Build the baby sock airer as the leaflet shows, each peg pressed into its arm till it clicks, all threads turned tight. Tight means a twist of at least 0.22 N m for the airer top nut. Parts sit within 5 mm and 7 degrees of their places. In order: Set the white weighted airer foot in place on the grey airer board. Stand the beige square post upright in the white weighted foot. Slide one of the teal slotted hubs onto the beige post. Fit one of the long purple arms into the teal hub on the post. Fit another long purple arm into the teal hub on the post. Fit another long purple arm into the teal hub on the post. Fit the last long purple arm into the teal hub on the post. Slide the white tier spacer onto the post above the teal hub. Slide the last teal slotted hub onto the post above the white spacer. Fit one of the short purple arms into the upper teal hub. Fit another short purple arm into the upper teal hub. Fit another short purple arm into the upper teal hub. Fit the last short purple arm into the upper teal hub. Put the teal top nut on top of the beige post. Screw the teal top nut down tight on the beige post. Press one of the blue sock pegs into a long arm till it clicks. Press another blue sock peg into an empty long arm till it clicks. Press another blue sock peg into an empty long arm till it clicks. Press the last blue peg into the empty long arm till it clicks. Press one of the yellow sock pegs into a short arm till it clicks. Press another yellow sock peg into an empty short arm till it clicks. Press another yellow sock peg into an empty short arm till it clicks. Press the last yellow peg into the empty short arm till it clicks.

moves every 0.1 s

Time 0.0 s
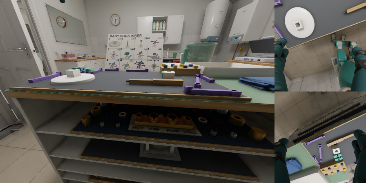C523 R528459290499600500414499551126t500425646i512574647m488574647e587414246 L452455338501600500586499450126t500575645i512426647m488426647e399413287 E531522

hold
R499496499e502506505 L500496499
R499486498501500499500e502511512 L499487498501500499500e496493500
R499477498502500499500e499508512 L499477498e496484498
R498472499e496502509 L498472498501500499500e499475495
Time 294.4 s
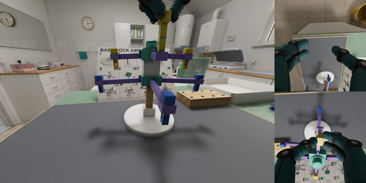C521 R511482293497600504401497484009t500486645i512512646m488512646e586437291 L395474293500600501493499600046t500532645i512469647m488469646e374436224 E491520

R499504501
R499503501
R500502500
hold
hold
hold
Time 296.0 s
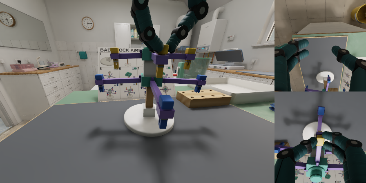C521 R511493291496599509401497484008t500486645i512512646m488512646e587440292 L395474293500600501493499600046t500532645i512469647m488469646e374436224 E491520

R501510496502500500500t500519492i500485493m500483492
R501511497t500521491i500484493m500481492
R501510498500500499500t500521489i500487494m500481492
hold
R500503500498500499500
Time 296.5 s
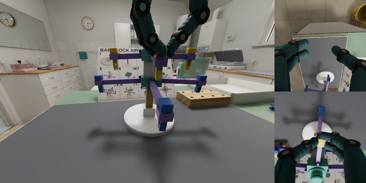C521 R511495291496599513401498484004t500489643i512507644m488513646e587440292 L395474293500600501493499600046t500532645i512469647m488469646e374436224 E491520

R500498503496500500500
R501495506495500500500
R501493508494500500500
R500493505
R500494502498500499500t500515494i500492497m500484494
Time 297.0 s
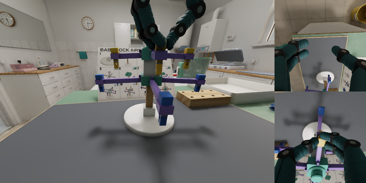C521 R511492293495600505401496484004t500489643i512507644m488514647e588441292 L395473293500600501493499600046t500532645i512469647m488469646e374436224 E491520

Rt500513494i500493497m500485494
hold
hold
R500502500t500507497i500496498m500492497
R500503500t500501500i500499500m500499500
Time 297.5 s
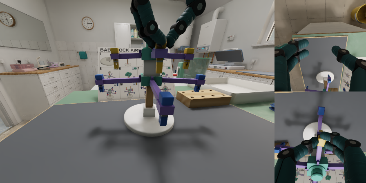C521 R511491293496600504401497484006t500488644i512508645m488514647e587441292 L395473293500600501493499600046t500532645i512469647m488469646e374436224 E491520

R500503500t500499500i500501500m500501500
R500502500t500497500i500503500m500503500
Rt500496500i500504500m500503500
R500499500t500492500i500510500m500507499
R504490502500498500500i500510501m500505499
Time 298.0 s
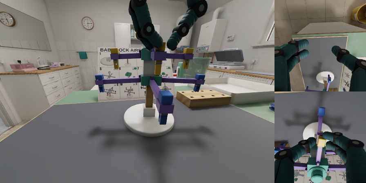C521 R511491293496600504401497484019t500481644i512515645m488520647e587441292 L395474293500600501493499600046t500532645i512469647m488469646e374436224 E491520

R511481504500494500500t500495501i500508502
R526481511500485499500t500497501i500505501m500501500
R540485517500477498500i500503501
R548489520500474498500e537505482
R549490520500473498500e535504480
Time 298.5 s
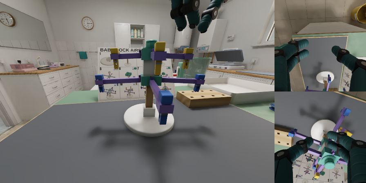C521 R529483301497600503413499450027t500478645i512522647m488522646e600441286 L395474293500600501493499600046t500532645i512469647m488469646e374436224 E491520

R549491519500472498500e532506480
R549491520500471498500e529506480
R549491520500471498500e525504480
R549491520499472498500
R549491520499472498500
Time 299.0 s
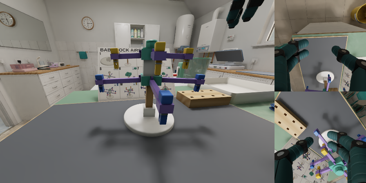C521 R556478312498600501450500413027t500478645i512522647m488522646e616444275 L395473293500600501493499600046t500532645i512469647m488469646e374436224 E491520

R548491520500472498500
R547491520500473498500
R544492519500474498500
R538493516500477498500
R530494512499482499500e503495494
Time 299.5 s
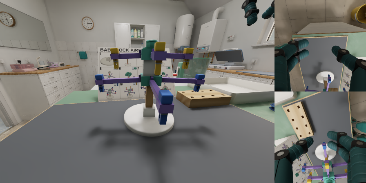C521 R580473321500600500494500400027t500478645i512522647m488522646e622446269 L395473293500600501493499600046t500532645i512469647m488469646e374436224 E491520

R516497507500490499500
hold
hold
hold
hold
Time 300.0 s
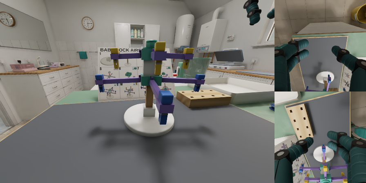C521 R582473322500600500500500400027t500478645i512522647m488522646e623445268 L395474293500600501493499600046t500532645i512469647m488469646e374436224 E491520

hold
hold
R500500500
hold
hold
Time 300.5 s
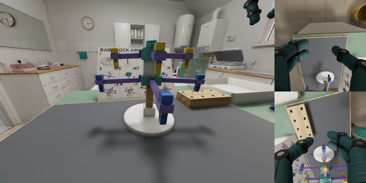C521 R582473322500600500500500400027t500478645i512522647m488522646e623445268 L395473293500600501493499600046t500532645i512469647m488469646e374436224 E491520

done
